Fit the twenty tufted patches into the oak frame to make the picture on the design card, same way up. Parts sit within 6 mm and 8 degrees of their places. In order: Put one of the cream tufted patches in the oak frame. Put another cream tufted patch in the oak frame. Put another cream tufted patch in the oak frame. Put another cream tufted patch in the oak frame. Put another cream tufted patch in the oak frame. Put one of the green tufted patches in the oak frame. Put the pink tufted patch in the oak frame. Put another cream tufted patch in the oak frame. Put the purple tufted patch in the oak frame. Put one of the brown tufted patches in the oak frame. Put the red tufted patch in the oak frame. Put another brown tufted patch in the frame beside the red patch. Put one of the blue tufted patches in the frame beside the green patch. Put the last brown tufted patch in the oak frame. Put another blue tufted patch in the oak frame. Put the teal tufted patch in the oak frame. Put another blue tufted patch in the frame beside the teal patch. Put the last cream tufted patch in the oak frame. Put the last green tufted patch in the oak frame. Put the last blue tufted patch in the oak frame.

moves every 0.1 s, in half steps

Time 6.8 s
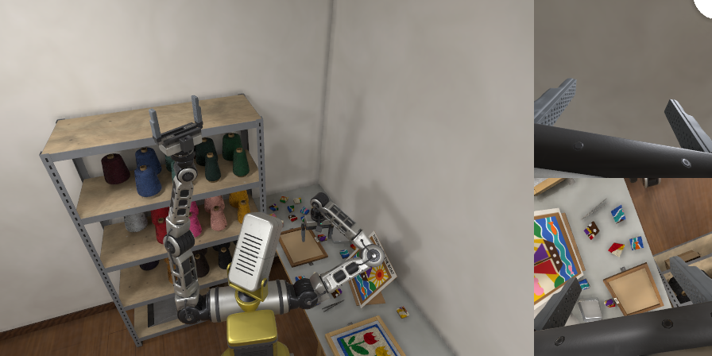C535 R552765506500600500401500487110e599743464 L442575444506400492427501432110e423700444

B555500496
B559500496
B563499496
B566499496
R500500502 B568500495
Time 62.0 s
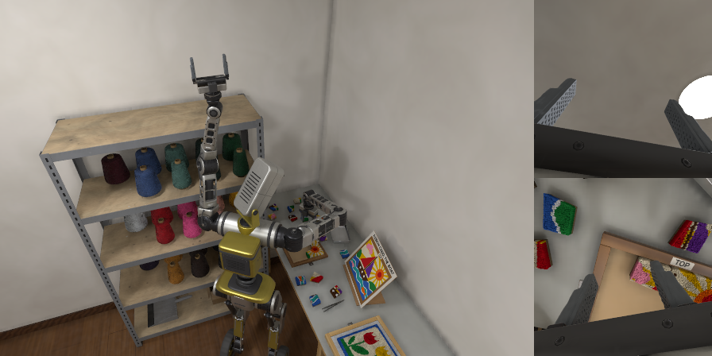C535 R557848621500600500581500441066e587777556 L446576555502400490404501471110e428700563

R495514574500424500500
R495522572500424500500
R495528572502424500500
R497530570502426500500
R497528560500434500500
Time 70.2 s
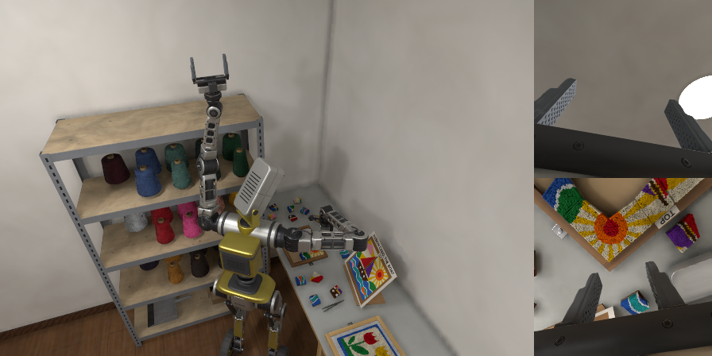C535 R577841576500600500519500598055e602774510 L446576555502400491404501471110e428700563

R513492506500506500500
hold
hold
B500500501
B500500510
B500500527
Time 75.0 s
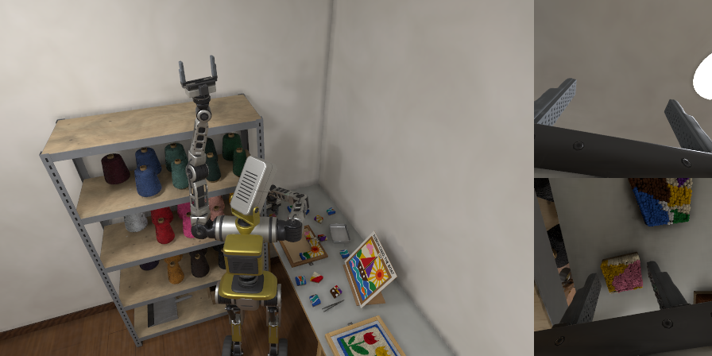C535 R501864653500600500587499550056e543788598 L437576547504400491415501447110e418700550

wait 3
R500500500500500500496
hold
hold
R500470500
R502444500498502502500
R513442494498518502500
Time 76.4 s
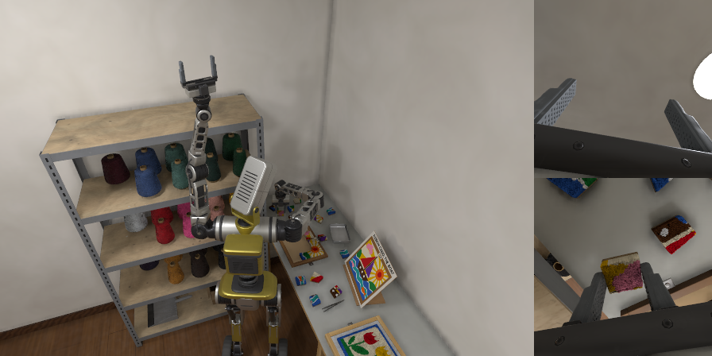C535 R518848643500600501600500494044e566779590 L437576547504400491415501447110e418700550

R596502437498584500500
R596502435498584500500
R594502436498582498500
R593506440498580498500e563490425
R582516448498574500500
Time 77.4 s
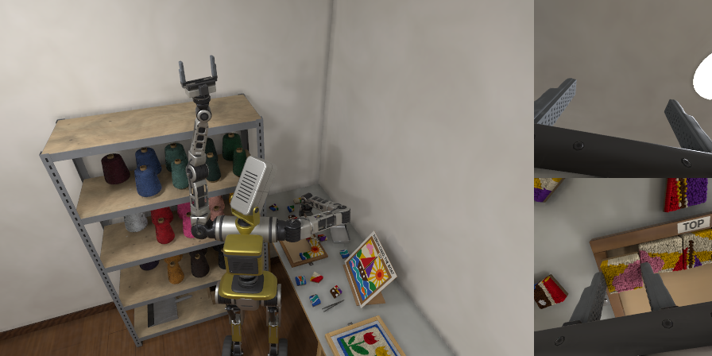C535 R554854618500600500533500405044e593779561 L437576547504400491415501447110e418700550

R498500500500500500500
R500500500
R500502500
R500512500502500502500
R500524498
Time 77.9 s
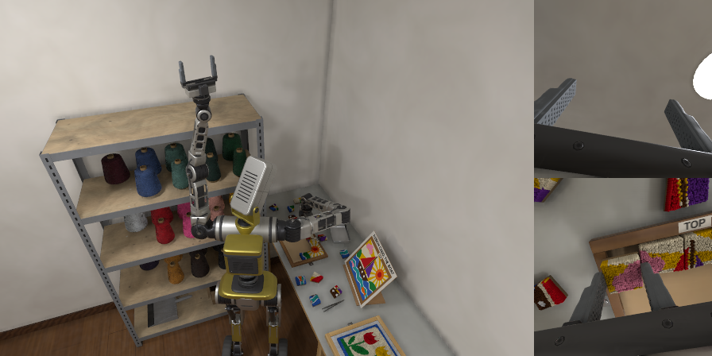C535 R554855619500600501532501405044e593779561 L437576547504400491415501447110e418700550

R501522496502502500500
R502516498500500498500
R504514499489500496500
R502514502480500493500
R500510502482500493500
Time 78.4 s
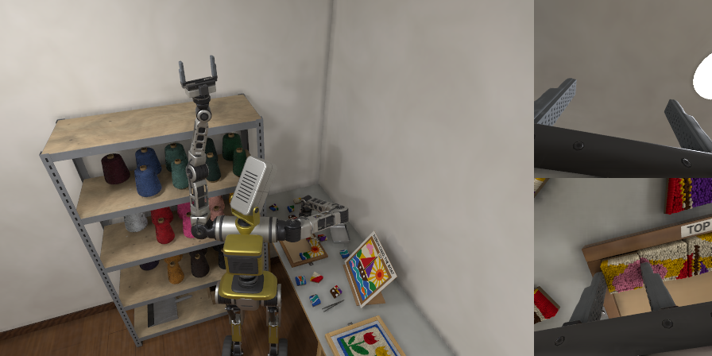C535 R555860618502600494532493405044e591781565 L437575547504400491415501447110e418700550

R500506500489500496500
hold
hold
hold
hold
R500500500500500500514
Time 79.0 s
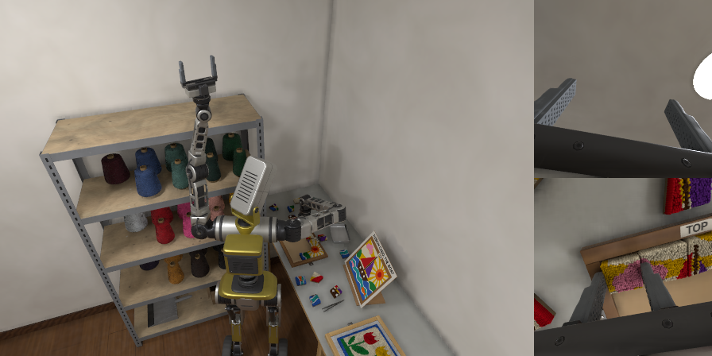C535 R555861618504599489532488406044e589782567 L437576547504400491415501447110e418700550

R500500500500500500510
hold
hold
hold
hold
R499480504513500504500
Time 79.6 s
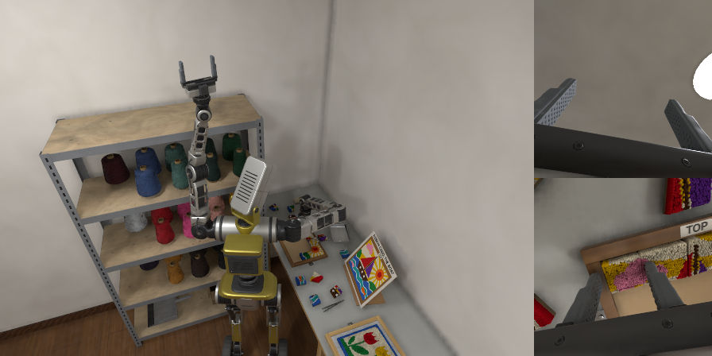C535 R555860618504599490532489406054e589782567 L437576547504400491415501447110e418700550

R499460508524498508519
R509454515518490507500
R521460525505482503500
R543470547500470500500
R561480568500462500500
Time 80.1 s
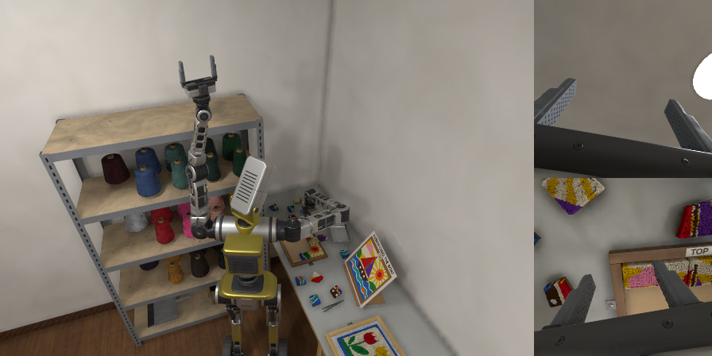C535 R562850627500600500548500412073e592778562 L437576547504400491415501447110e418700550

R569504575500458500500e477498539
R569526575500458500500
R561536566500464500500
R549536554500468500500
R533532537502476498500
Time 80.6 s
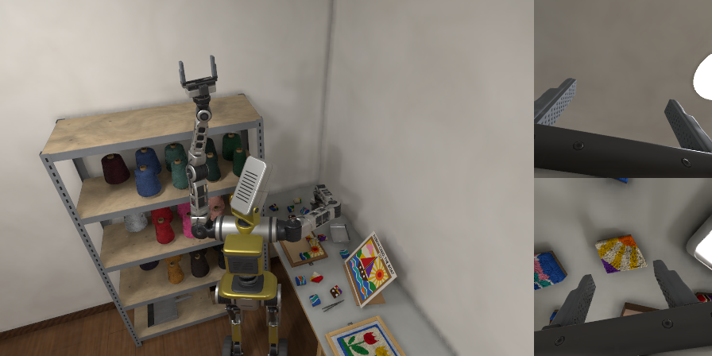C535 R578857644499600499575500434073e584782574 L437576547504400491415501447110e418700550

R518526519502486498500
R508516509
R503504504500498500500
R500500500
hold
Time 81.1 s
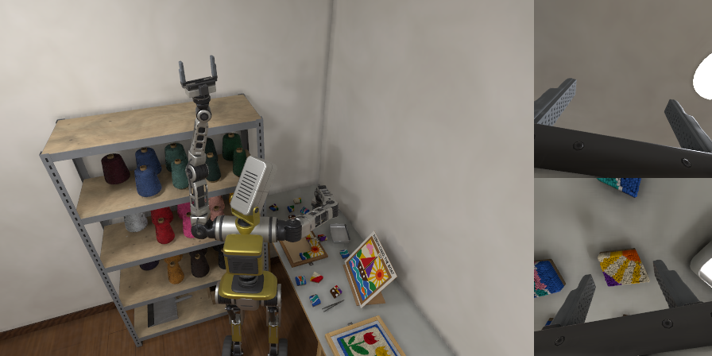C535 R579859646500600500578500438073e581784577 L437576547504400491415501447110e418700550

R500502500502500500496
R500512498
R500522498500502498500
R500520500
R500512500
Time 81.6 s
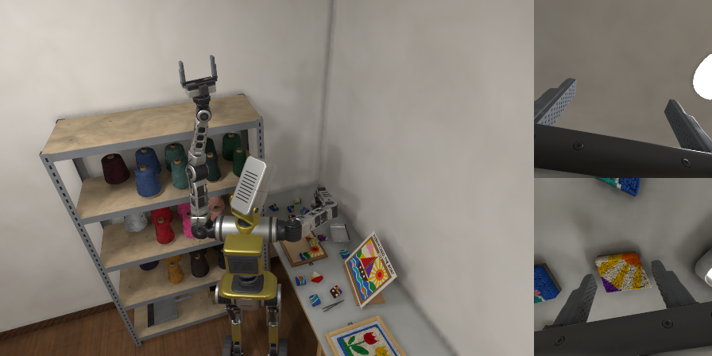C535 R579863646501600500578500437069e580785577 L437576547504400491415501447110e418700550

hold
hold
R500500500500500500482
hold
hold
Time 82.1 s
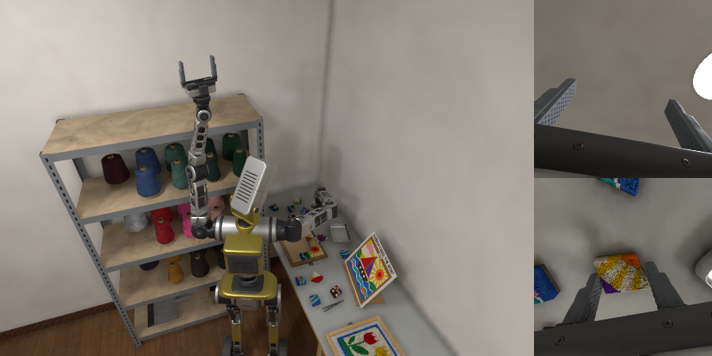C535 R579863646501600500578500437054e580786577 L437576547504400491415501447110e418700550

hold
hold
R498500500500500500495
hold
R500500500
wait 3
R500472500
R500444498
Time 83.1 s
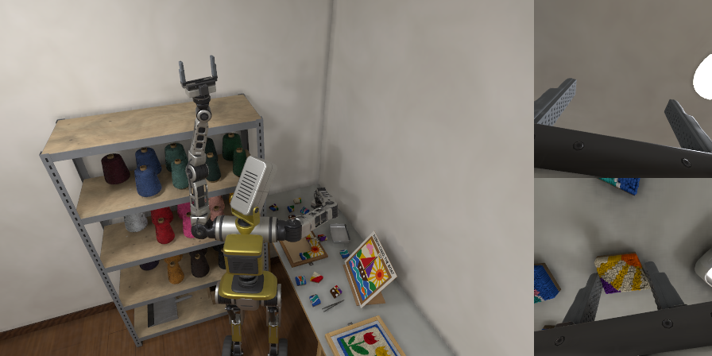C535 R579861646501600500578500437054e581785577 L437576547504400491415501447110e418700550

R493440485500506502500
R485452464500514502500
R475462431500520500500
R464472403498526500500
R457486388498528500500
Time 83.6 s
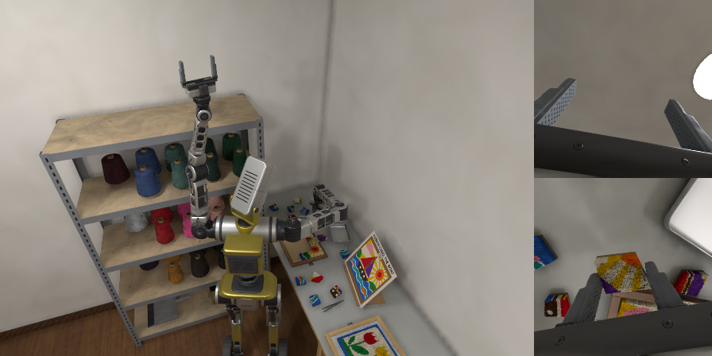C535 R574849632501600501567500426054e592778563 L437576547504400491415501447110e418700550

R454496384498528500500
R454502382498528502500
R454502382498528502500
R454502384498528500500
R456504386498528500500
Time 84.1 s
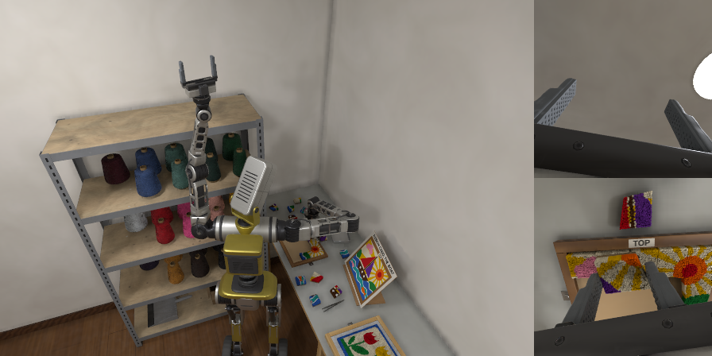C535 R561848600501600501545501411054e600776541 L437576547504400491415501447110e418700550

R461512399498526502500
R469522418498522502500
R478528447498516500500
R489526472498510500500
R496516489
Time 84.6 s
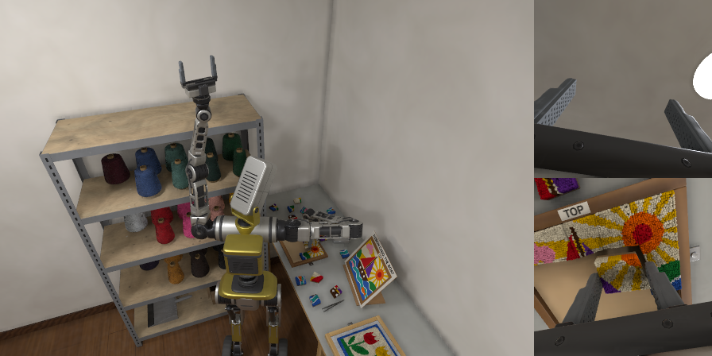C535 R554853581500600500528500404054e601776531 L437576547504400491415501447110e418700550

R499504496
hold
hold
R500514500
R500526500502498500500
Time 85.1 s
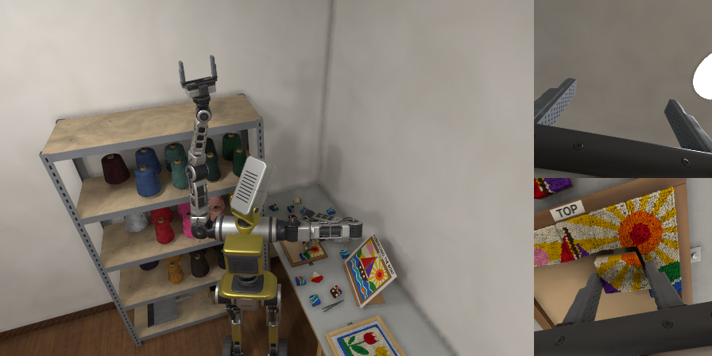C535 R553856580500600500528500404054e601777531 L437576547504400491415501447110e418700550

R500522500
R500516500500500498500
R502514500491500496500
R506512499485500495500
R504510501487500496500e496500531
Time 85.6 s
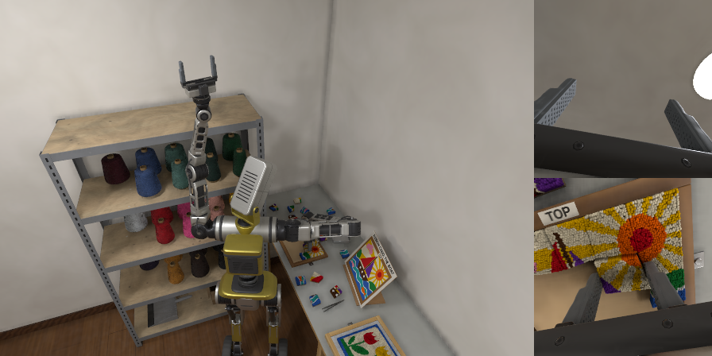C535 R554860580503600493529493404054e601778536 L437576547504400491415501447110e418700550

R500506502491500498500
hold
hold
hold
R502500500500500500515
R500500500500500500510
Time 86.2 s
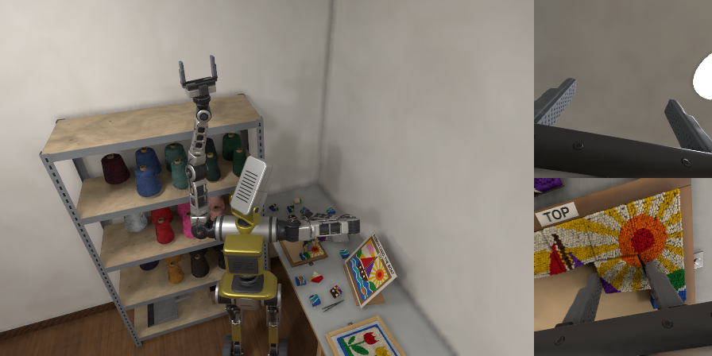C535 R554861580504600491529490405066e600778539 L437576547504400491415501447110e417700550

R500500500
hold
hold
hold
R498480502511500504500
R501462506520500507500
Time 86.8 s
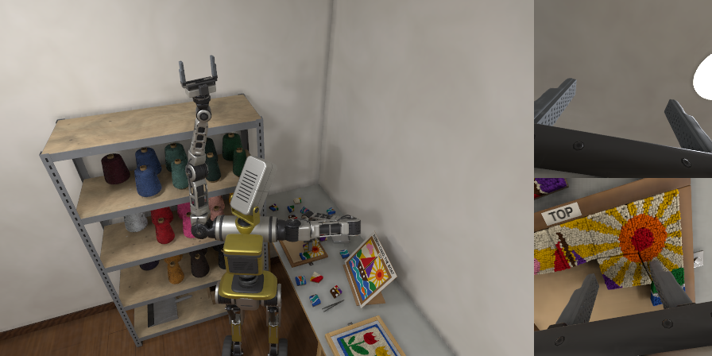C535 R554858581502600496529496404064e601777537 L437576547504400491415501447110e417700550

R508456511513500504500
R522460520504498501500
R544470541
R563484555500496500500
R571506562
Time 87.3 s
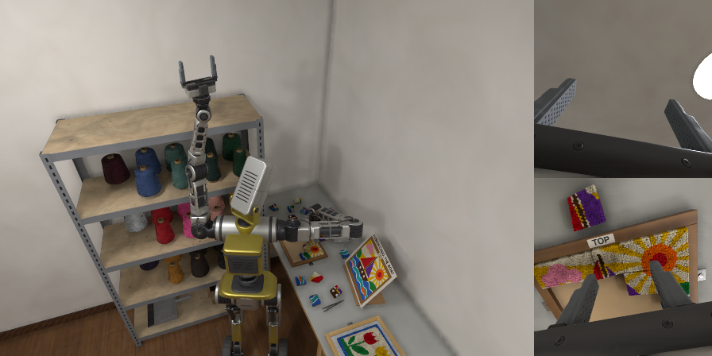C535 R565850591501600500531500405064e601775531 L437576547504400491415501447110e417700550

R571526564500496500500
R564534557500496500500
R551534545500496500500
R534530528
R519524515
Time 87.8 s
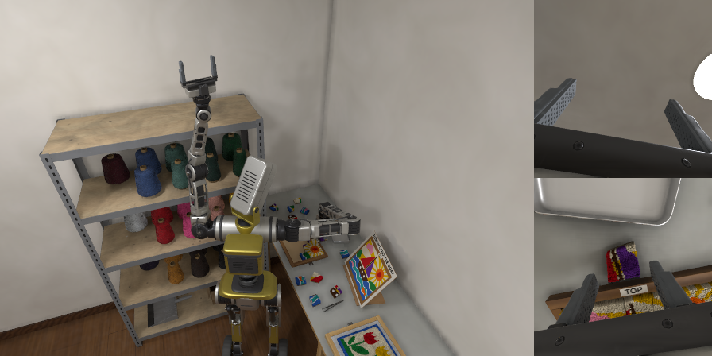C535 R579859603500600500534500406064e600777539 L437575547504400491415501447110e417700550

R507512507
hold
R500500500
hold
R502502500500500500494
R500510498
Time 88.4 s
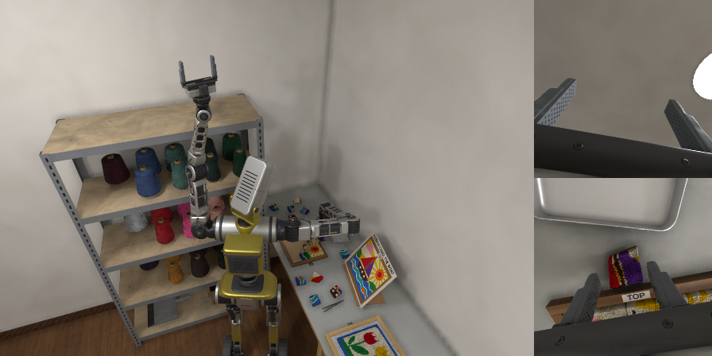C535 R580860603500600500534500406058e600777540 L437576547504400491415501447110e417700550

R498520498
R500518498
R500512500
hold
hold
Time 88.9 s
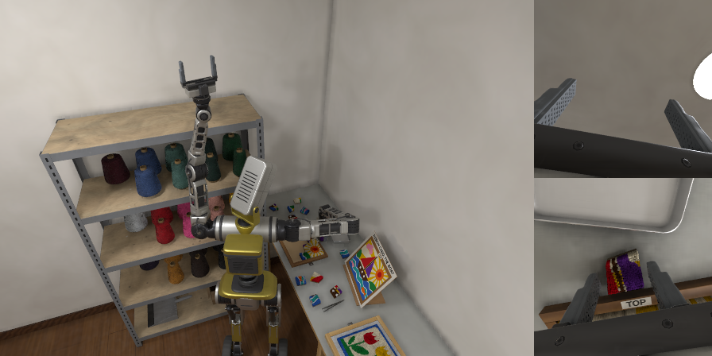C535 R580863603500600500534500406058e600778541 L437576547504400491415501447110e417700550

R500500500500500500483
hold
hold
R500500500500500500496
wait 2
R500472500
R498444498
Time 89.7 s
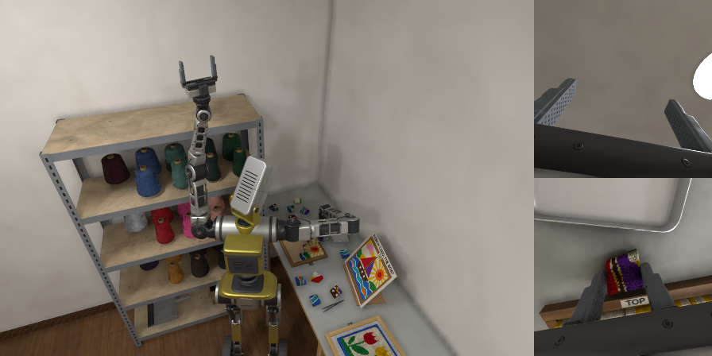C535 R580861603500600500534500406043e600778540 L437576547504400491415501447110e417700550

R489444496
R476458490500502500500
R450466483500504500500
R429468477500504500500
R417480471498504500500
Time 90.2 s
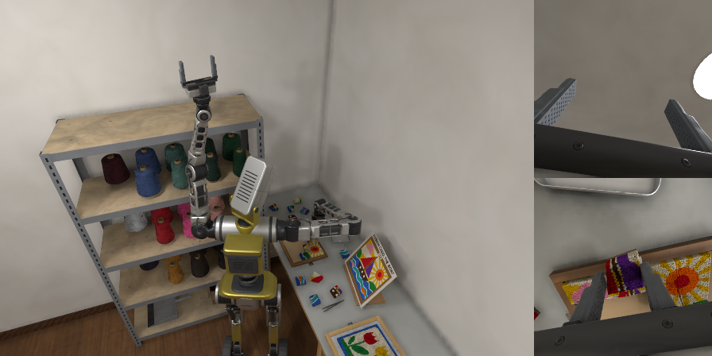C535 R569849599501600501532500405043e601776537 L437576547504400491415501447110e417700550

R415496469498504502500
R426514473e497502527
R441526478500502500500
R461526485500502500500
R478522490
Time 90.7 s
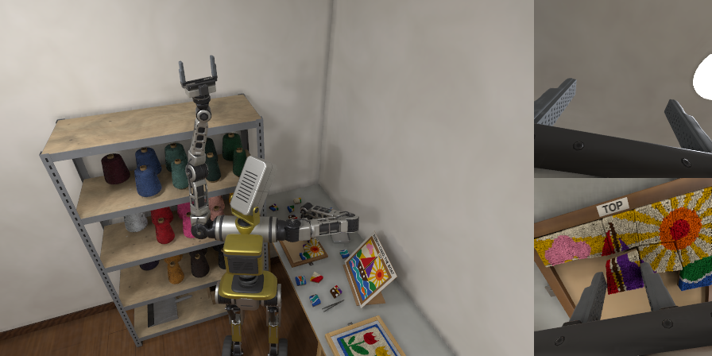C535 R551852593500600500529500404043e599777543 L437576547504400491415501447110e417700550

R491512498
hold
hold
hold
hold
R502514500500502500500
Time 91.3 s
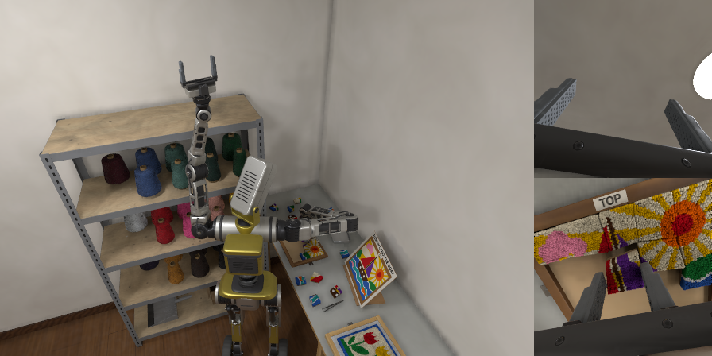C535 R550854593500600500529500404043e599778544 L437576547504400491415501447110e417700550

R502526498
R502524498
R502516500498500500500
R504512499491500498500
R504512499485500495500
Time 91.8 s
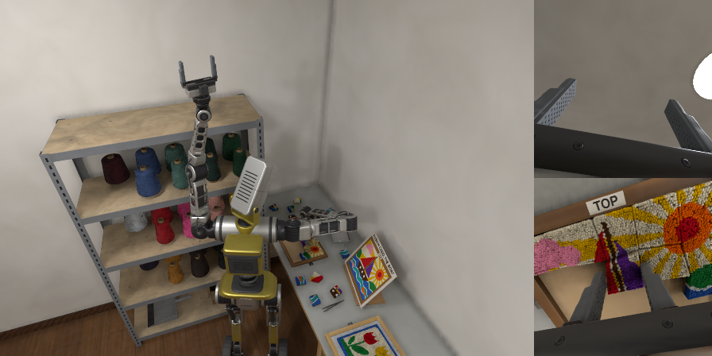C535 R551860592501600495528495404043e599779546 L437575547504400491415501447110e417700550

R504510499485500495500
R502506500491500498500
R500504500496500499500
hold
hold
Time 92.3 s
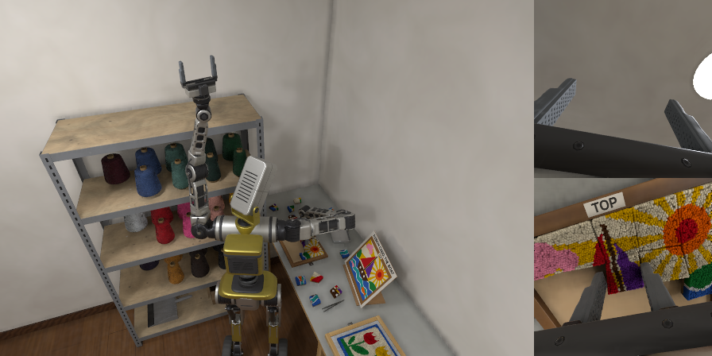C535 R551861592503599489528489405043e597780551 L437575547504400491415501447110e417700550

R500500500500500500514
R500500500500500500510
hold
hold
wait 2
R500480502513500504500
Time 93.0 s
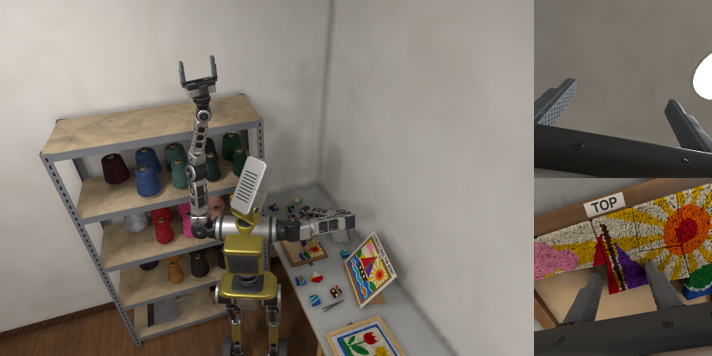C535 R551860592503599490528490405053e597780551 L437576547504400491415501447110e417700550

R498462509523498506515
R491454518517488503500
R482456534506474499500
R465464563503458495500e480490567
R451474588503446493500
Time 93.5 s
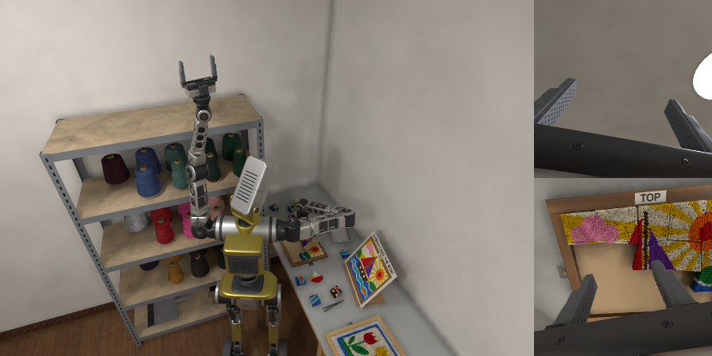C535 R545849603503600502551500414068e597777552 L437576547504400491415501447110e417700550

R443486600503440493500
R440496605505440495500
R440500607507442495500
R440500607507442497500
R439500607507440497500e430498572
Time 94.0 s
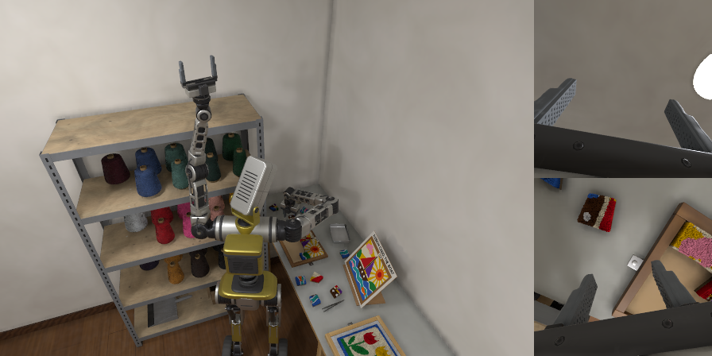C535 R529848632505600509589500455068e581778578 L437575547504400491415501447110e418700550

R439500607509440496500
R439500607510442498500
R440504607510442500500
R440516605510440500500
R441530600510442500500
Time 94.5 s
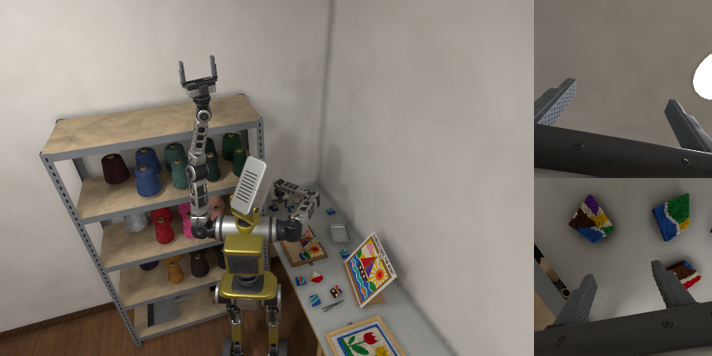C535 R512850662498598517599500511068e558780594 L437575547504400491415501447110e418700550

R449538587509448502500
R460538570507456503500
R474532548506468501500
R485528527506480501500
R496518513504490501500
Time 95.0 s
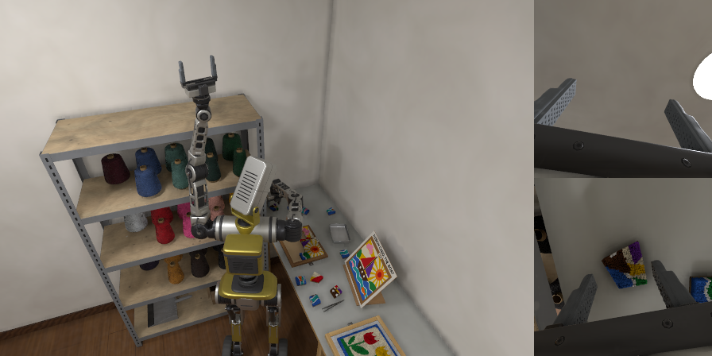C535 R503859676490597520591500542068e535788599 L437576547504400491415501447110e418700550

R501508504
hold
hold
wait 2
R502500502
hold
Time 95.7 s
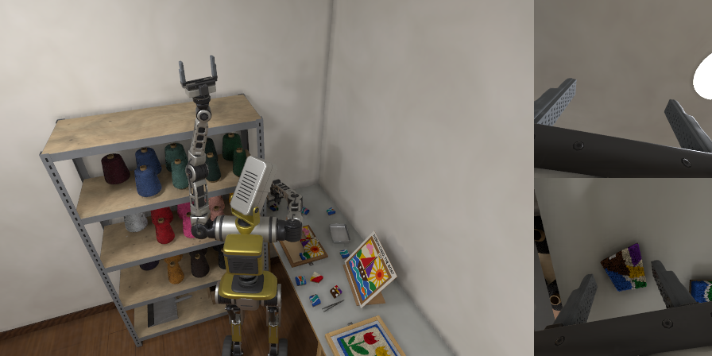C535 R504859676490597521591500542068e535789599 L437576547504400491415501447110e418700550

hold
R498514500500500500497
R498526500
R500524498
R500514500
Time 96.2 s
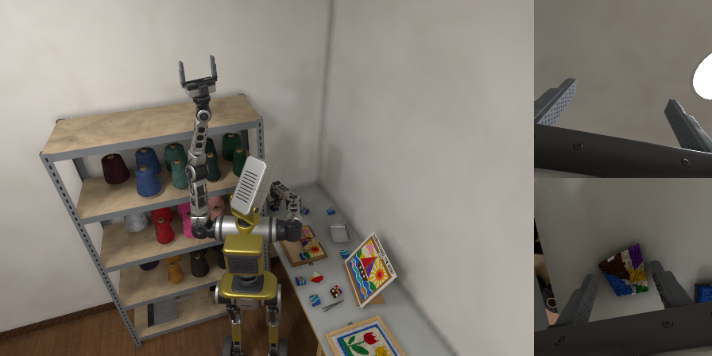C535 R503863676490597521591500542065e533791599 L437576547504400491415501447110e418700550

hold
hold
R500500500
R502500500498500498482
hold
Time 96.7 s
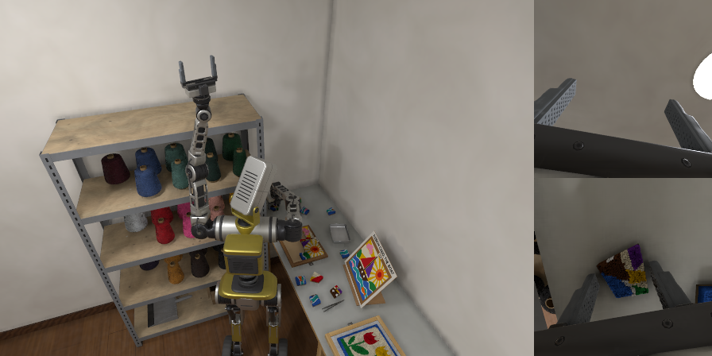C535 R504864676491598520591500542050e531792599 L437576547504400491415501447110e418700550

R498500500500500500500
R498500500500500500496
R500500500500500500496
hold
hold
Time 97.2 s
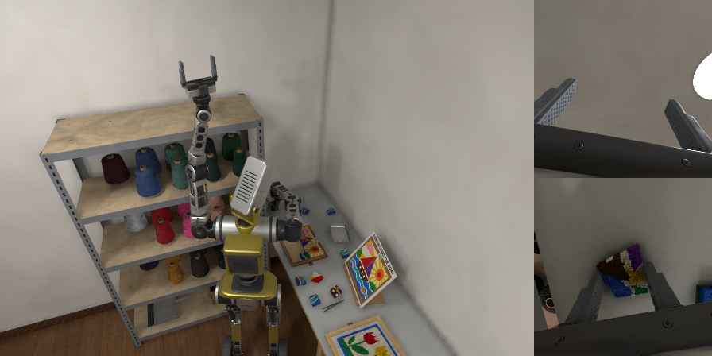C535 R503864676491598520591500542050e531792599 L437576547504400491415501447110e418700550

R500472500
R500438500
R502406500
R502398498
R500432498
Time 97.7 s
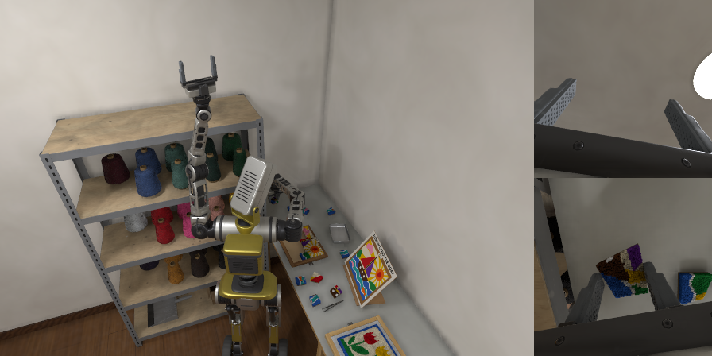C535 R504846676491597520591500542050e539782600 L437576547504400491415501447110e418700550

R498478500
hold
hold
hold
hold
hold
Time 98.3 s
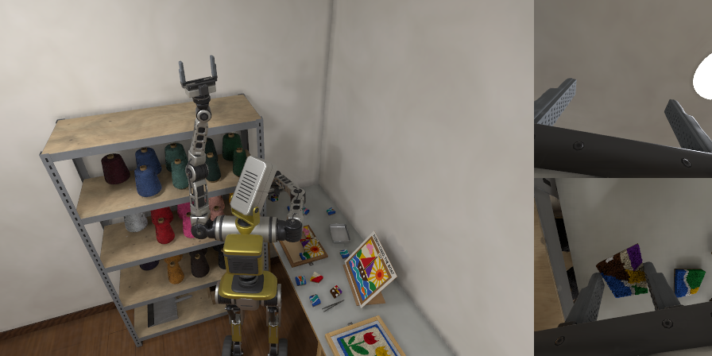C535 R503843676491598520591500542050e539781600 L437576547504400491415501447110e418700550

R500500498
hold
hold
hold
B500500499
B500500494
